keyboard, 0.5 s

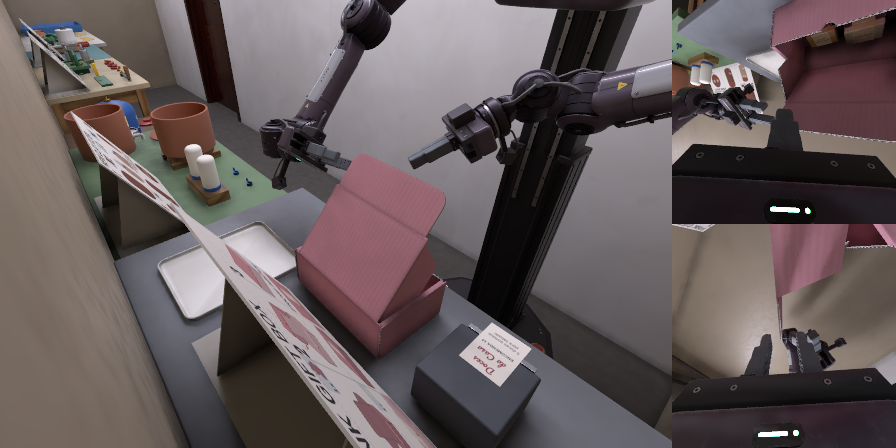R 0 292 606, 68 -9 -73, 58 67 46, 30. L 137 281 577, -87 50 -5, 6 0 -100, 0. Base. Camera 510, -1 59 81, 100 2 0

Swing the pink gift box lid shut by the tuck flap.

R> d7 r3 s13 i1 l1
